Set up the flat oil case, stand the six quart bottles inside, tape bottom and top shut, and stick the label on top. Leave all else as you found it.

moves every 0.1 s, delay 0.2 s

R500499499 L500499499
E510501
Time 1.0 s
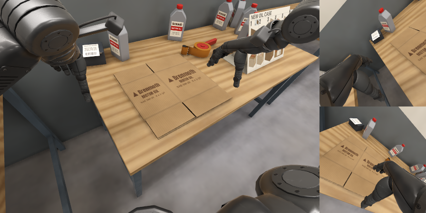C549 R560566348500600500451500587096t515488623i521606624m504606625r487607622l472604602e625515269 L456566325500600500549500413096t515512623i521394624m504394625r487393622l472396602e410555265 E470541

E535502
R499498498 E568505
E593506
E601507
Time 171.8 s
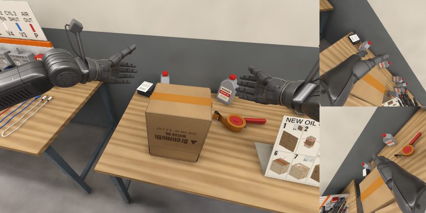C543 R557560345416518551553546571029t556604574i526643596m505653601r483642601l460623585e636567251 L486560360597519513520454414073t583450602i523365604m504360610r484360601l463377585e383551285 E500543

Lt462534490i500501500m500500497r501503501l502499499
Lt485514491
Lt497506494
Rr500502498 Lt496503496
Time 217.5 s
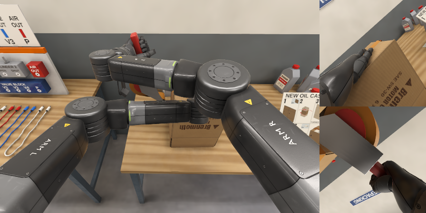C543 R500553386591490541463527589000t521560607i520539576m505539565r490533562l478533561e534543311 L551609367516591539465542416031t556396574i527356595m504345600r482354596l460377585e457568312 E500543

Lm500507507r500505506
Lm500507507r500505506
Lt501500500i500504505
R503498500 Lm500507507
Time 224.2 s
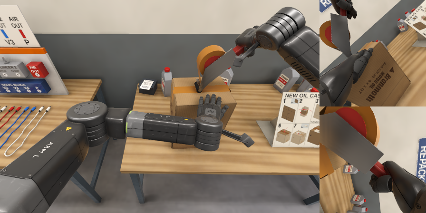C543 R589559386556573538459484590000t521560607i520539576m505539565r490533562l478533561e617556289 L552608344515592537466540415031t556396575i527355595m504345600r482354596l460377585e456572311 E500543

R541504501e515499481 Lm500503504r500503504
R541504501501500500500 Li500504505
R542503501501500500500 Li500503504m500504505r500504505l500501502
R542504502500500500500 Li500503504m501505506r500505505
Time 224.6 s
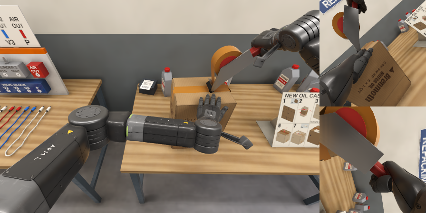C543 R604561386553576538460483590000t521560607i520539576m505539565r490533562l478533561e622556283 L552610345515591539466542416033t556396575i527354593m504344598r482353594l460376584e456574311 E500543

R540504502500500500500 L498505499i500504504m501506507r500505505l500502502
R537504501501499501500 Lm501506507r500505505l500502502
R531505501501500501500 Li501504504m501506507
R525506500501500502500 Li500505506m501507508r500504505
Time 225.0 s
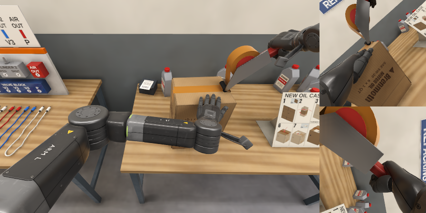C543 R620562387551577538460482590000t521560607i520539576m505539565r490533562l478533561e626556278 L552609345515591539466542416032t556396575i527354594m504344599r482354595l460377585e456574311 E500543

R516506500501500503500 Lr500505506
R510504499501500506500 Li500505506
R506507499500500507500 Li500506506m501507508r500505506
R504512499500500508500
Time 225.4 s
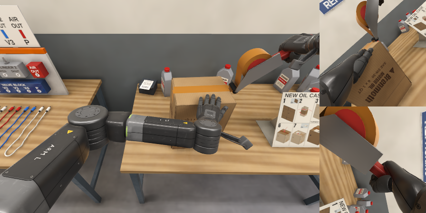C543 R631566387548579538461480590000t521560607i520539576m505539565r490533562l478533561e627557275 L552609345515590540466543416031t556396575i527355595m504345600r482354596l460377585e456574311 E500543

R502515499500500507500 Li500506506m501507508
R498516498500500507500 Li500506507r500505506
R495511498500500506500 Lm501507507
R491505498500500506500 Lm501506506r500504505
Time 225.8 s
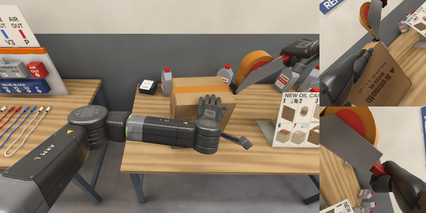C543 R633571387542582539462477590000t521560607i520539576m505539565r490533562l478533561e628559274 L552609345515590540466543416031t556396575i527356596m504346601r482355597l460378586e456574311 E500543

R491499499 Lm501506507r500506506
Lm501507507r501507507
hold
Lm501506506r500504504l500499500
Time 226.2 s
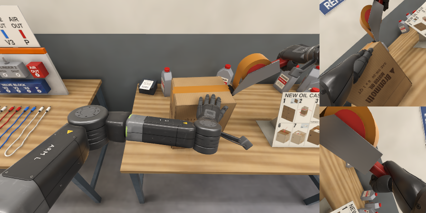C543 R631575387538584539463475590000t521560607i520539576m505539565r490533562l478533561e628560273 L552609345516590540466543416030t556396575i527356596m504346601r482355598l460378586e456574311 E500543

Lm501507507r500504504
L498506498
R497498500 L499499498
R498499501500499503500 L500491498496499501500r500504504l500500499
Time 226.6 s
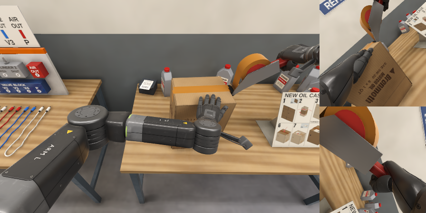C543 R631575387539584539463475590000t521560607i520539576m505539565r489533562l478533561e628560273 L551609345516590540466543416030t556396575i527357597m504347602r482355598l460377585e455574311 E500543

R499499503 L500479498496498500500
R500499503500498502500 L499471498496498498500m500505505
R500498501499499502500 L494469499496496493500i500498498m500499499r500497497e497490503
L489475500495495487500i500496495m499494495r500496496e487498502
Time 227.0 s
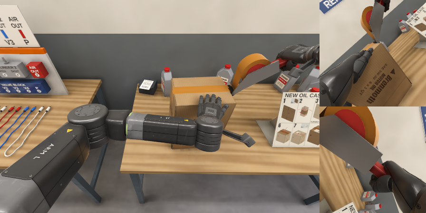C543 R631575388538584540462475589000t521560607i520539576m505539565r490533562l478533561e628560273 L552606344515591538467541415025t556396575i527361602m505352607r482359601l460377585e456573311 E500543

L484479501494494482500i500495495m499494494l500500501e480506500
R498497498500500502500 L482483502493494480500e476513498
L482484502494494480500e476514497
L482485501494494480500m500501500
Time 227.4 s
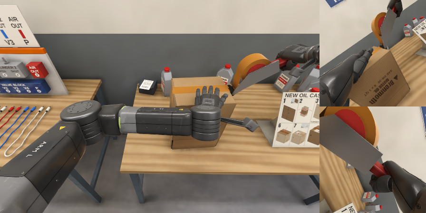C543 R631575389537584539462475589000t521560607i520539576m505539565r490533562l478533561e627560274 L549596344526591534478539411029t556396575i527358598m504347603r482356598l460377584e451572312 E500543

L483484501494493479500i500499499m500501500l500500499
L483485501493493479500m500496495
L483486501493493479500i500499498l500500499
L482486501494494479500e481516491
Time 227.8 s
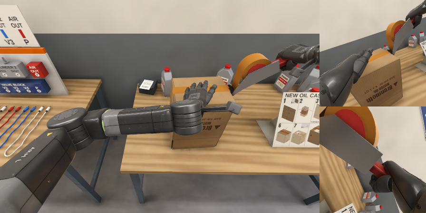C543 R631575389537584540462475589000t521560607i520539576m505539565r490533562l478533561e627560274 L544590345547583529496535406027t556396575i527356597m504352609r482355598l460377586e442577310 E500543

L481487502494493479500
L482489504494494479500i500499498
L482493506493493480500i500499498
L481495508494493480500
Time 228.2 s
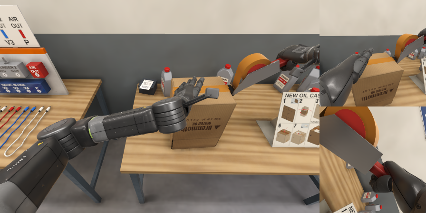C543 R631575389537584540462475589000t521560607i520539576m505539565r490533562l478533561e627560274 L538584346566570527513525404028t556396575i527357598m504350606r482355598l460377585e435584307 E500543

L481497508494493479500
L481498508494494479500e486521484
Re501497500 L482498508494494479500e488519484
L481497508494493479500
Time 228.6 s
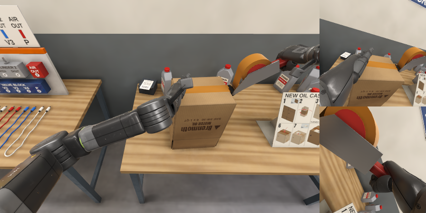C543 R631576389537584540462475589000t521560607i520539576m505539565r490533562l478533561e627560274 L532582349580553529527511404027t556396575i526359600m504350606r482355598l460377585e429593301 E500543

L482497508494493479500
L482497508494493479500
L483498508494494480500
L485501507494494481500e499518483
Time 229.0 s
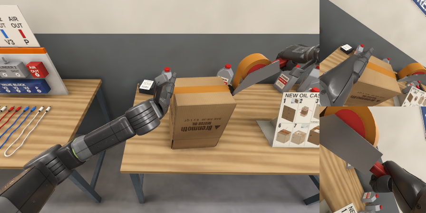C543 R631575389537584540461475589000t521560607i520539576m505539565r490533562l478533561e628559273 L526581353589532532536495407027t556396575i526359600m504350606r482355598l460377585e425600294 E500543

L493513505496495486500e503518483
L502526503498497491500
L511536501
L515537500
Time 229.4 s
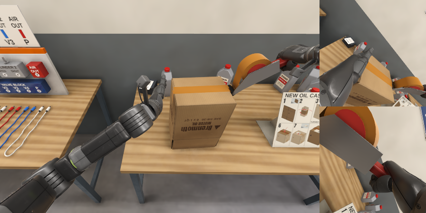C543 R631575389537584540462475589000t521560607i520539576m505539565r490533562l478533561e628559273 L521581356592513538540479411027t556396575i526359600m504350606r482355598l460377585e424607288 E500543

R497496498 L517526500e517511492
R496495498 L517514500e517505499
R492492498 L514503500
R489490498 L509500499
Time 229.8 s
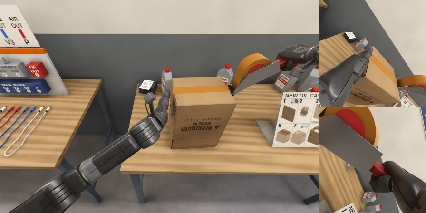C543 R631575389537584540462475589000t521560607i520539576m505539565r490533562l478533561e628559274 L527594357592510538540477411027t556396575i526359600m504350606r482355598l460377585e429614281 E500543

R486489498 L506499499499500499500i500498497m499498497
R487491498m501502498r501505498 L506499498
R489494498m501503497r502505499 Li500499498m499499498
R491496499m502504496r503506499 Li500499498m499500498
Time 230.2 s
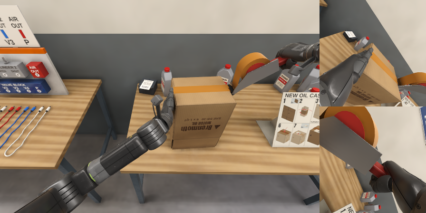C543 R630573388538583540461475589000t521560607i520539576m505539566r489533561l478533560e628559274 L530595358591510540541477412030t556396575i526357598m505347602r482355598l460377585e433615282 E500543

Rm502503494 L503499498i500499498m499500499
Rm502502493r502503495 Li500499498m499501499
Rm501501492r500501492 Li500499498m498504502
R493498499 Li500499498m498501498r500501501
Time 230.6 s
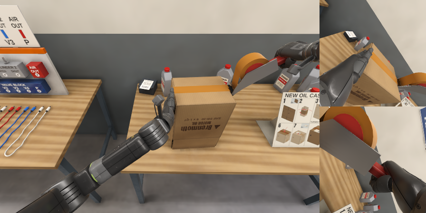C543 R628572388539583540461476589000t521560607i520539576m506540567r492537564l477533560e627559274 L531595358591510541542477412031t556396575i527356597m505346601r483354597l460377585e434615282 E500543

R493501499m499501497r497502494 Li500500498
R494505499m498503496r496501493 Li500499497m499499496r500502502
R494509499m498503495r495501491 Li500499497m499501501
R495512499m499502493r496501490 Li500499496m500501502r499503503
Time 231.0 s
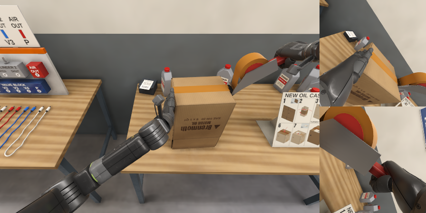C543 R628573388539583540461476589000t521560607i520539576m506539567r491536564l477533560e627559274 L531595358591510541542477412031t556396575i527355595m504346598r483354596l460377585e434615282 E500543

R495513498m501502492r498501490 Li500498495m501501504r499503504
R495513498m502501491r501501490 Li501498494m501502504r499503504l500499500
R495513498m503501491r504502490 Li500501501m501503505
R495511499 Li500502504r499505505l500501501
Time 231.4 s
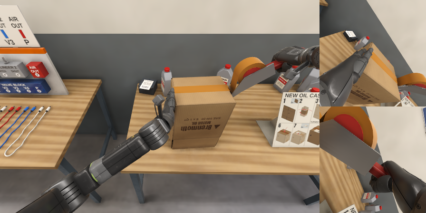C543 R628578388538583540461476589000t521560607i520539576m504539567r488535562l477533560e628560273 L531595358591510540541476412032t556396575i527354592m504345598r483353595l460377584e434615282 E500543

R495508499 Li499503505m501505506r499505506l500501500
R494504499 Li499502504m501503504r499505506l500500499
R494501499 Li500501502m501503504r499505506l500500501
Li500501502m501503504
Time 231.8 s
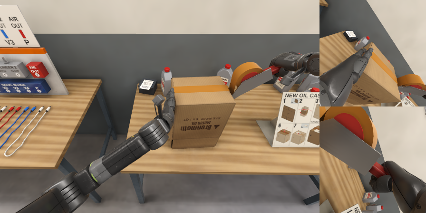C543 R628583388538583540461476589000t521560607i520539576m506539566r491534562l477533560e628562272 L531595358591511540542477412032t556396575i527355593m504345599r483354595l460377585e434615282 E500543

Li500502503m501504506l500501501
Li500503504m501505506r498505506
R493497499 Lr498506506l500502502
R489493499500500501500 Lm500505506r498505505l500499498
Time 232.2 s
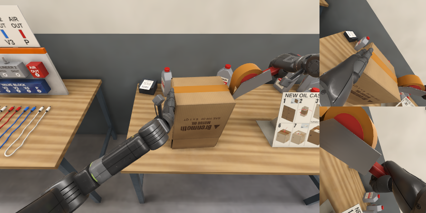C543 R628584388539583540461476589000t521560607i520539576m506539566r491534562l477533560e628562272 L531595358591511540542477412032t556396575i527355595m504345600r483354596l460377585e434615282 E500543

R484488499500500497500 Lm500504504
R477481498500500493500 Li499502502m500503504r498504504
R472476498500500490500 Lm501503503l499498496
R469474498500500488500 Ll499498496
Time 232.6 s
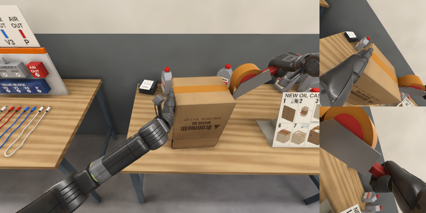C543 R627582388542582540460477589000t521560607i520539576m506539566r491534562l477533560e628562273 L531595358591511541542477412030t556396575i527356597m504346602r482355598l461379588e434615282 E500543

R469474499500500488500 Lm501504505l499498496
R476477499500501491500 L502498497m501504505r499504504l500498496
R487482499500501494500 L500498497m501503503l500498498
R504490500500500497500 L497498497l500500499
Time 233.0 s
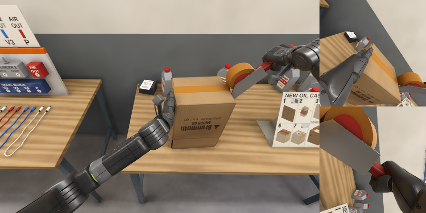C543 R620573388558571540456486588000t521560607i520539576m506538566r491534562l477533560e626560276 L531595358590511541543477413030t556396575i527356597m504346602r482356598l460378587e435615282 E500543

R520493501500500500500 L494498497l500499498
R532496501500501501500 L491498497m500502501r500501501
R534494500 L488495498i500499499m500498497r501497497l500499499
R526487499500501500500 L486483498m499496495r501496496e486491507
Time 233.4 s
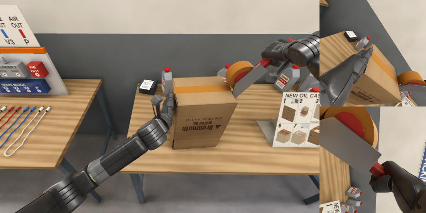C543 R621569389564565541454490588000t522560607i520539576m506538566r491534562l478533560e626559277 L530595357591510540541476412027t556396575i526358598m505351607r481359601l460378586e433615281 E500543

R518477499500500500500 L485467498e487485515
R509467499500500499500 L484451498m500495495e489479522
R503462499500500498500 L485443497e493476525
R501459499500500498500 L485438497e495472527
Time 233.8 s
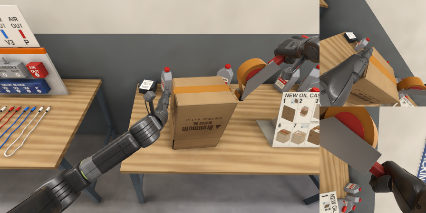C543 R632565389566564540455491589000t522560607i521539576m506538566r491534562l478533560e626557276 L525590357592510539540476412027t556396575i526357598m504352608r482356598l460377585e428613283 E500543

R502460499500500498500 L486439497m500497496e497470526
R502466499500500499500 L487448498e498473522
R501474498500500499500 L490460498e499478517
R499484498 L494478498m500497496
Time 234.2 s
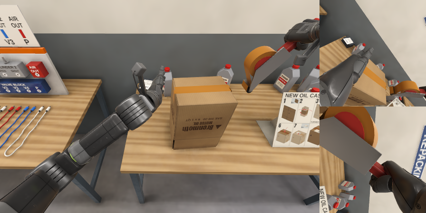C543 R634552389568561540454493589000t522560607i521539576m506538566r491534562l478533560e625552279 L520568357592510539540476412029t556396575i526357597m505348605r482355598l460377585e426603293 E500543

L497489498
hold
hold
hold
